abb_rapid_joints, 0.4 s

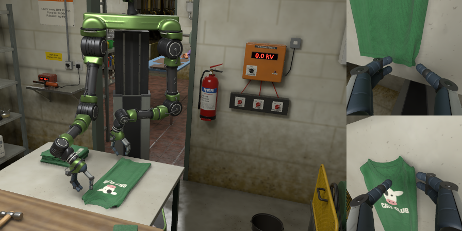R joints 19 14 70 57 -80 88, 576 -253 866, 13 26 -96, -42 -86 -29, 51, tips 0 -35 145, 12 33 147, -12 33 147. L joints -67 -11 105 17 -78 130, 199 -69 867, 13 26 -96, -42 -86 -29, 50, tips 0 34 145, 12 -33 147, -12 -33 147. Torso joints 749. Base. Camera 2044 -65 1768, -93 15 -33, 15 99 4
T_ROB_R: MoveAbsJ [19.0,13.6,70.1,57.3,-80.4,88.4], vmax, fine, tool0;
T_ROB_R: g_MoveTo 51.1;
T_ROB_R: Set_thumb [0.0,-34.8,145.2];
T_ROB_R: Set_index [11.5,33.5,146.6];
T_ROB_R: Set_middle [-11.5,33.3,146.6];
T_ROB_L: MoveAbsJ [-67.5,-11.0,105.0,17.5,-78.5,130.3], vmax, fine, tool0;
T_ROB_L: g_MoveTo 50.3;
T_ROB_L: Set_thumb [0.0,34.3,145.4];
T_ROB_L: Set_index [11.5,-33.0,146.6];
T_ROB_L: Set_middle [-11.5,-33.3,146.6];
Set_torso [748.6];
Set_base [0.0,0.0,0.0];

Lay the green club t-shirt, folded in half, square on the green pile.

T_ROB_R: MoveAbsJ [16.2,13.1,76.9,50.9,-82.0,96.0], vmax, fine, tool0;
T_ROB_R: g_MoveTo 50.6;
T_ROB_R: Set_thumb [0.0,-35.3,145.2];
T_ROB_R: Set_index [11.5,33.4,146.5];
T_ROB_R: Set_middle [-11.5,34.1,146.3];
T_ROB_L: MoveAbsJ [-63.6,-13.7,111.0,22.8,-79.4,126.9], vmax, fine, tool0;
T_ROB_L: Set_thumb [0.0,34.9,145.5];
T_ROB_L: Set_index [11.5,-32.8,146.7];
T_ROB_L: Set_middle [-11.5,-34.3,146.4];
Set_base [0.0,0.1,0.0];
